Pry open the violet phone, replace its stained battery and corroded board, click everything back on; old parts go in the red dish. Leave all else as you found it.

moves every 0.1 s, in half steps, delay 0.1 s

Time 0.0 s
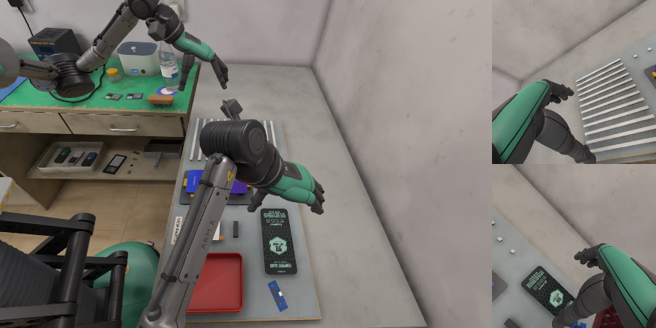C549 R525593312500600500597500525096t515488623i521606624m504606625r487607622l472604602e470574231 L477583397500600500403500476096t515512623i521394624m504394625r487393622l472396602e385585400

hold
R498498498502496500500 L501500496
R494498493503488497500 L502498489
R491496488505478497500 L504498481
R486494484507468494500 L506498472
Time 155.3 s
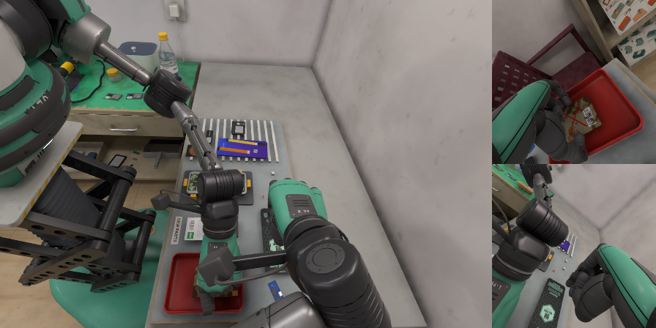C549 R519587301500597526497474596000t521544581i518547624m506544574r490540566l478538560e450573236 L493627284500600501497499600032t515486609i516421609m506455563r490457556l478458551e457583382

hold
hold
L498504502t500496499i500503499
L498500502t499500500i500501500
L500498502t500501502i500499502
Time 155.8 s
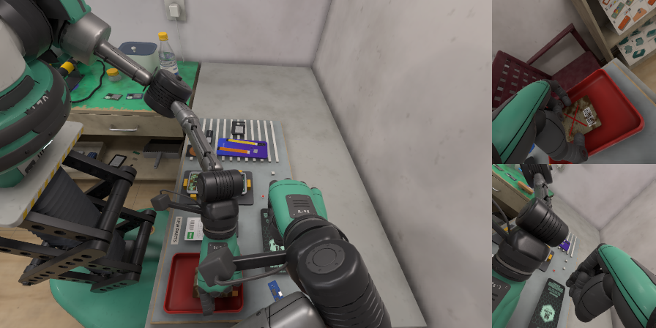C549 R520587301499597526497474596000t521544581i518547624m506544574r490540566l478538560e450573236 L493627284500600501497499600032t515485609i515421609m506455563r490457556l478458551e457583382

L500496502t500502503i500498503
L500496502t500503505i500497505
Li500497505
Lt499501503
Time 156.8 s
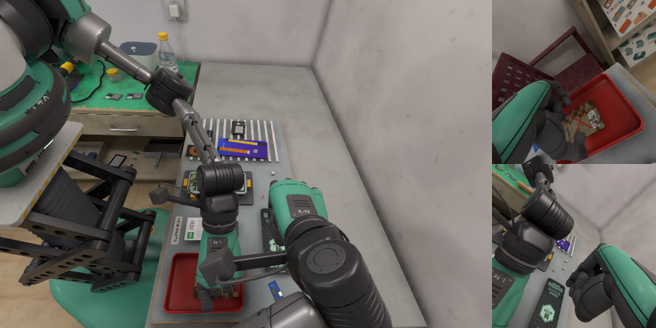C549 R520587301499596526497474596000t521544581i518547624m506544574r490540566l478538560e450573236 L492620285500600500497500600024t516481608i516426608m506456574r490460566l479462560e458582386

L469480597t501491499i501508499
L465492606
L465498606t501494500i501505500e469506605
L465500604t500499499i500502499e465500604
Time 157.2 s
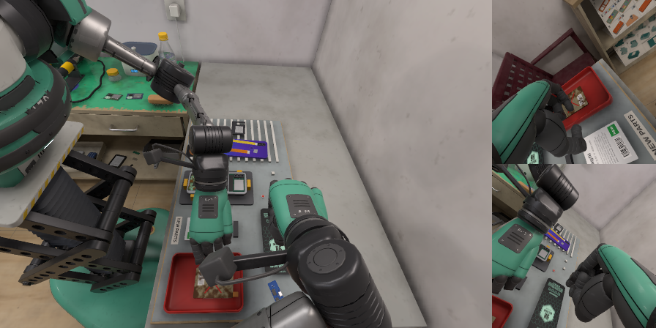C549 R520587301499596526497474596000t521544581i518547624m506544574r490540566l478538560e450573236 L487616303501600500497500600012t517472607i517435608m506456574r490460566l479462560e455584402

L465500606t500498498i501508497m500500498r500500498l500499498e456496599
L463502606t500501500i500501500m500500501r500500499l500499500e447492597
L463502606t501500500i500501500m500500501e441482596
L466504601t501493498i501505498m500500499r500500499l501500499
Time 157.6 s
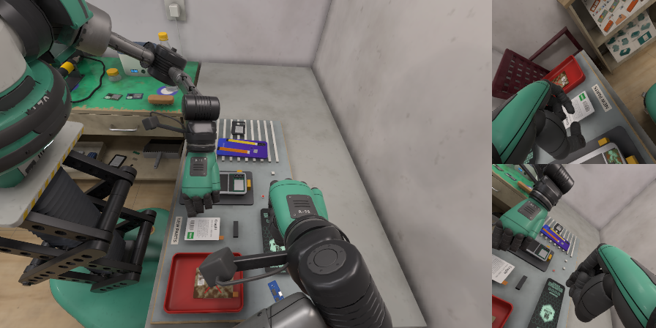C549 R520587301500596526497474596000t521544581i518547624m506544574r490540566l478538560e450573236 L479616326501600500497500600006t517469605i518440606m506456573r490460565l478461559e445584424

L476512577502500500500t500499500i500500501m499500500r500500501l501500500
L484518548t500494498i501505498m500500499r500500499l500500499
L493512524t499502502i499496502m500500501r500500501l500500501
L497504507500500502500r500500501
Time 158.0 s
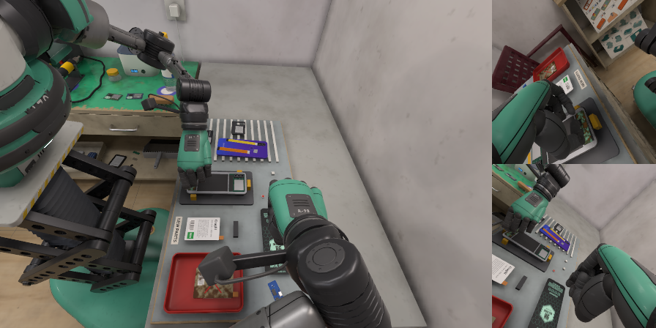C549 R520587301499597526497474596000t521544581i518547624m506544574r490540566l478538560e450573236 L473619343501600500497500600001t518465605i519442606m506457573r490460565l479461559e434579439

Lm500500501
hold
L500502500500502500500
L498510502500512500500
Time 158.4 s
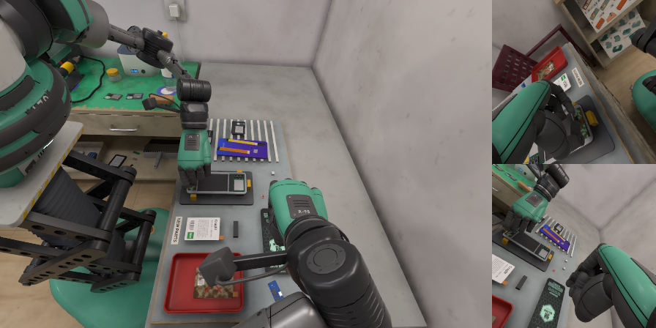C549 R520587301499597526497474596000t521544581i518547624m506544574r490540566l478538560e450573236 L473619343500600500497500600005t517468607i518438608m506457574r490460566l479461560e434580439

L497520503500522500500
L498520502500516500500
L500516500500506500500
L500512500
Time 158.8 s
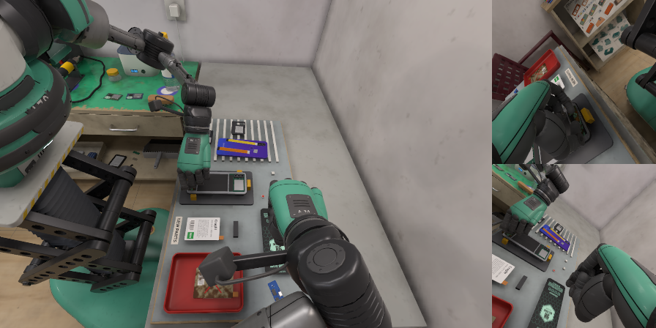C549 R520587301499597526497474596000t521544581i518547624m506544574r490540566l478538560e450573236 L473623343500600500508500600005t517468607i518438608m506457574r490460566l479461560e434581438

L500508500
hold
hold
Lt500495500i500504501
hold
